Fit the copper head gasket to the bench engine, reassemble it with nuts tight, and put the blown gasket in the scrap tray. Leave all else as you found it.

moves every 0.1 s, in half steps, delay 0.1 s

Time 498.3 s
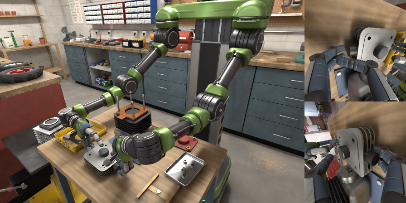C525 R438619394561561448454580539094t500437645i512547646m488547646e463579483 L463621375462587531432451555000t500473616i512468647m488468647e557580409

L496516506505500507500
L496508506
L496504506
L495502509501500502500
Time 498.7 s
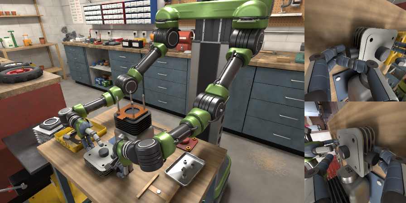C525 R438619394561561448454580539094t500437645i512547646m488547646e463580483 L461623376459585534434447553000t500473616i512468647m488468647e557580409

L495502509502500504500
R508502499 L493500509504500505500
R510502498 L491498510505500507500m500500499
L490498513506500508500m500501499
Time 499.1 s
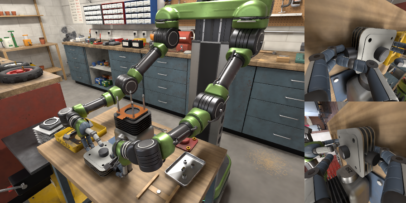C525 R438619394561561448454580539094t500437645i512547646m488548646e463579483 L460623377458584534435446553000t500473616i512466647m488466647e557580409

R512504497 L488498514506500508500i500503500m500503499
R514504496 L488498514508500510500i500505500m500506499
R513504495 L487498516509500511500i500509500m500510500
R515504494 L485498517509500511500i500513499m500513499
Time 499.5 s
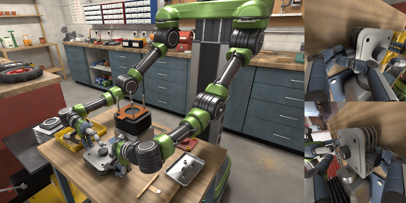C525 R439619394560561448454579539095t500437645i512549646m488549646e463580483 L459623377455581537437442551000t500473616i512463647m488463646e556580409

L484498520509500511500
R517506493i500498501m500496501 L483500520509502511500i500509499m500510500
Rm500496501 L483500522509502511500i500513499m500513500
L485500521i500516498m500513500
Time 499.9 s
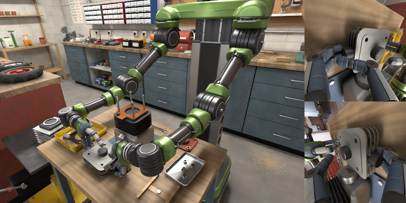C525 R439619394560561449453579540097t500437645i512551645m488551645e463580483 L458622378451578539439438549000t500473616i512460647m488460646e557579409

Li500516498m500514499
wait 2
L489502520505502507500
L489500520508502510500
R518506492 L490498517509502511500
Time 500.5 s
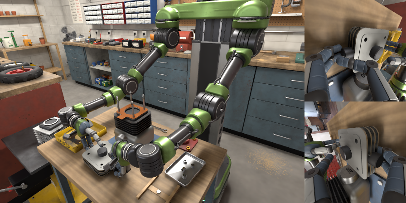C525 R438619394560562449453579540098t500437645i512551645m488551645e463580483 L458622378451577540440437549000t500473616i512460646m488459646e556579408

L492496516512500512500
L492494516512500514500
L494494516513500516500
R521506493 L494492516513502516500
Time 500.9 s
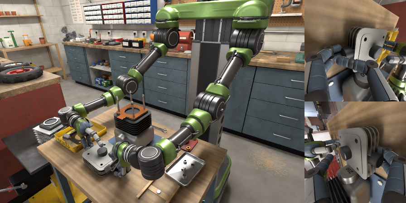C525 R438619394560562449453579540098t500437645i512551645m488551645e463580483 L458622378448574542442433546000t500473616i512459646m488459646e557579408

L494490516513502516500
L494490516513502516500
R521504493 L494488516514500518500
L494488516512500519500
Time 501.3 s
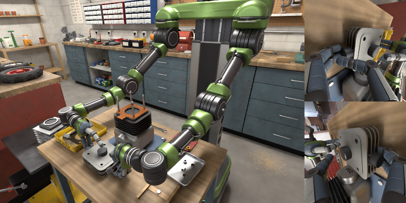C525 R438619394559562449453579540098t500437645i512552645m488552644e463580483 L458621377444569546446427543000t500473616i512458646m488458646e557578406

L494486516511500517500
hold
hold
hold
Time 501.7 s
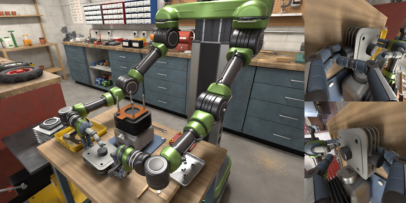C525 R439618394559562449453579540099t500437645i512552645m488552644e464581483 L459620377440563549451422539000t500473616i512458646m488457646e558577406

L490490517505502507500
hold
hold
hold
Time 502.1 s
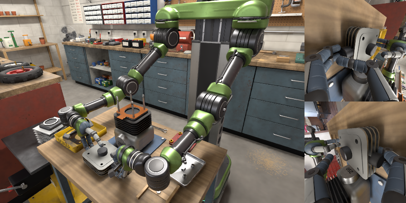C525 R439618394559562449453579540099t500437645i512552645m488553644e464581483 L459620377439562549451422539000t500473616i512457646m488456646e558576405

L491490519
hold
hold
hold
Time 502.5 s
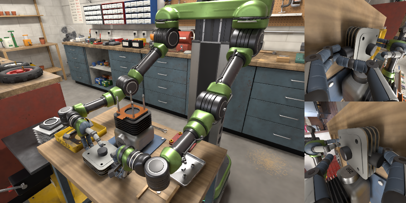C525 R439618394559562449453579540099t500437645i512552645m488553644e464581483 L459620377439562549451422539000t500473616i512457646m488456646e558576405

L491488519
L492486518506500508500
L492486518506500510500
R521504493 L492484516507502512500
R521502493 L492482516507502512500
L492480516507502512500
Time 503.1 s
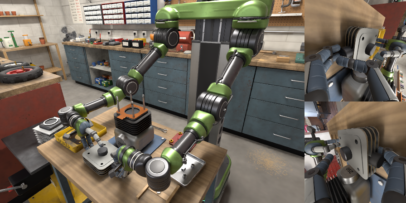C525 R439618394559562449453579540099t500437645i512552645m488553644e464581483 L459620377438561550452420537000t500473616i512457646m488456646e558577405

L494480516509500511500
R519500494 L494480518509500511500
L494480518510500513500
L494482518508502514500
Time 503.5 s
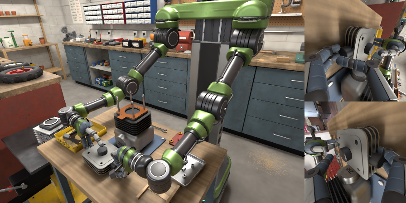C525 R439618394559562449453579540100t500437645i512553645m488553644e464581483 L459618376436557552455418535000t500473616i512457646m488455646e558575404

hold
L492484518
hold
hold
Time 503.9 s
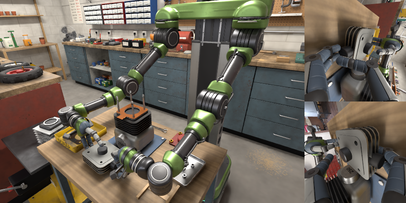C525 R439618394560562449453579540100t500437645i512554645m488554644e464581483 L459618376435554553458416534000t500473616i512457646m488455646e557573403

hold
hold
R518500492 L493488520504500505500
R518498492
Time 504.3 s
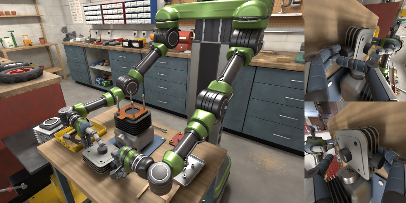C525 R439618394560562449453579540100t500437645i512554645m488554644e464581483 L459617376435554553458416534000t500473616i512458646m488455646e557573403

R518494492500500496500 L492486518506500504500
R518492492
R518488492500498496500 L492482518507502506500
R517484493500498496500 L492480518507502506500
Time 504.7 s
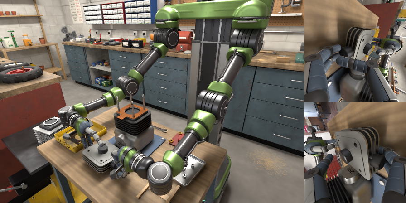C525 R439618393560562449454579541102t500437645i512555645m488557644e464581483 L459617376435554553457416533000t500473616i512459646m488456646e557574403

R515482494500498496500i500495501m500489502 L497478514507500506500m500513499
R513478495500500496500 L500476511506500504500i499513498
R513480495501500497500i499500501 L502476510506500504500i499512498m500513499
R511480495i499501501 L500476511506500504500i499510498
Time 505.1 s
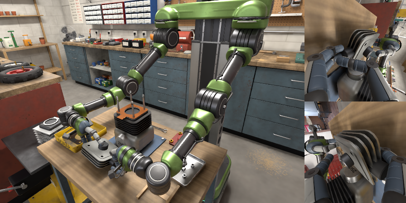C525 R440616393562560450455580541099t500436645i512550646m488556644e464581483 L458616377434551555459414531000t500473616i512465646m488459647e557572402

R510484498504500498500i500495501 L502478510506500504500i500502500
R508486499i500494501 L501478508
R508488499
Ri500497501
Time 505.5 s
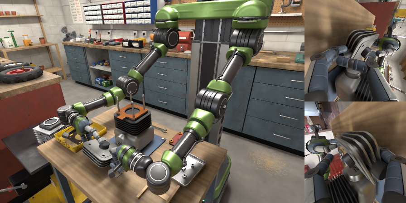C525 R440614392563560450456580541098t500436645i512548648m488556644e464581482 L458614377434550556459413528000t500473616i512473645m488453647e557572402

Ri499498501
Ri499498501
Ri499497501
Ri499497501
hold
R510496498 L501490508
R510498498
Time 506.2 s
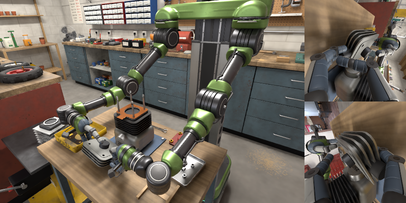C525 R440614392563560450457580542098t500436645i512547649m488555645e464581482 L458614377434549557459413528000t500473616i512472645m488453647e557572402

R510500498 L501492508
R508502499 L499492509
R508504499 L500492511
R509506501 L500490511
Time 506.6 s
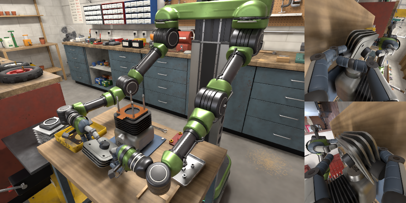C525 R440614392563560450456580542098t500436645i512547649m488555645e464580482 L458614377434549557459413528000t500473616i512472645m488452647e556570402

R511506500 L500492511e488474492
R511506500 L500490511e488472492
R510506498 Le490480496
R510504498 L501488513
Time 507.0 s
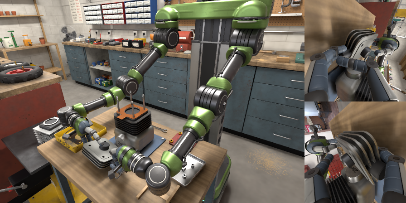C525 R440616392563560450456580542097t500437645i512547649m488554645e464580482 L458615377434549557459413528000t500473616i512472645m488452647e555567400

R510504498i500495501
Ri500494501
Rm500494501 L501488513
Lm500520499
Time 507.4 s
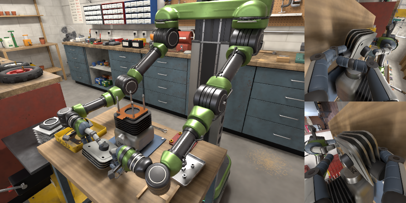C525 R440617392563560450456580542096t500436645i512546649m488553645e463579482 L458615377434550557459413528000t500473616i512472645m488451647e555567400

Lm500518500
Lm500517500
hold
Li501499500
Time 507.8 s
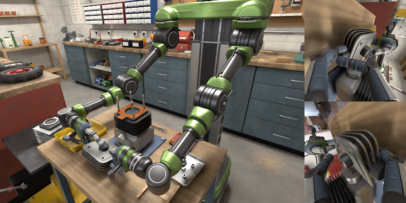C525 R440617392563560450456580542095t500436645i512546649m488552645e463579482 L458615377434550557459413528000t500473616i512472645m488450647e555568401

R510496498502504499500 Li501499500
R508496499502508499500
R507496497504510498500
R507496497504512498500
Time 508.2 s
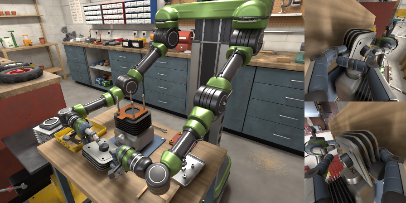C525 R440617392562560450458580543095t500436645i512546649m488552645e464580482 L458615377434550557459413528000t500473616i512471645m488449647e555568401

R505494496504512498500
R506496498504512498500
R506496498503512497500
R506496498503510497500 Lm500518500
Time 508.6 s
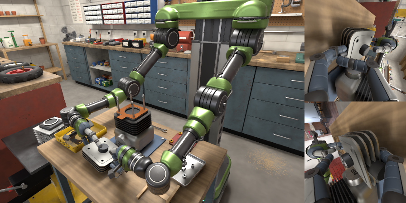C525 R439617392560560447461580547095t500436645i512547649m488550646e466584484 L458615377434549557459413528000t500473616i512471645m488449647e555569401

R506496498504508498500i500493501m500496501 Lm500517500
Lm500516501
Rm500494501
Lm500516501
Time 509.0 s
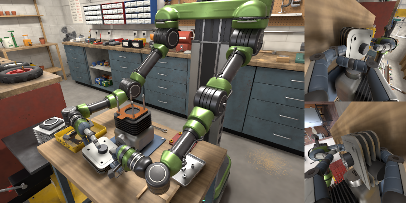C525 R439618392558560445465580549095t500436645i512546649m488550646e467586486 L458615378434549557459413528000t500473616i512471645m488449647e555569401

Rm500494501 Lm500516501
Lm500515501
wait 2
Rt500518501m500494501
Rt500523502 Lm500515501
Rt500521501m500493502
